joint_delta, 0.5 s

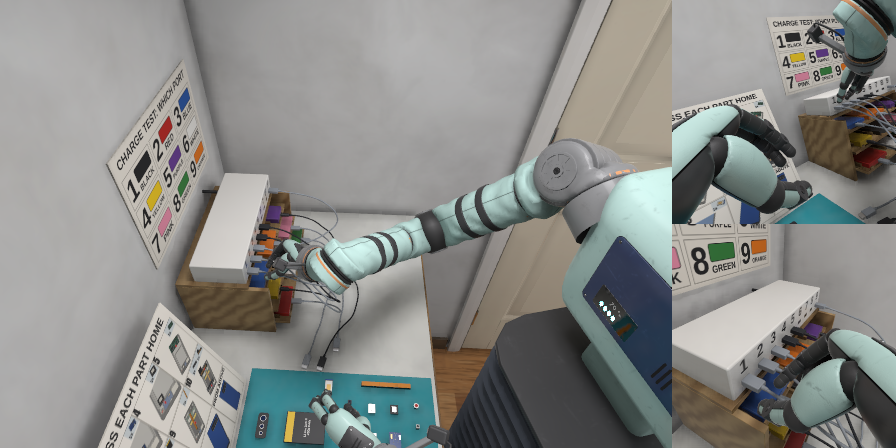R joints 28 30 -18 105 114 133 -104, 534 -346 218, 66 -9 -75, -13 -99 1, 7, tips 14 25 104, 13 54 105, 5 36 57. L joints 50 38 -66 104 20 -19 83, 453 -66 208, 2 -72 -69, -78 42 -47, 26, tips 13 -20 104, 18 -58 105, 4 -58 105. Torso joints 325. Base. Camera 509 192 875, -14 -69 -71, -98 19 0

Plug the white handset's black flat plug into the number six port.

R387484485631648269577502t499499500i500501501m500500503 L500500500499500500500501t500500500i500500500m500500500 B500500500
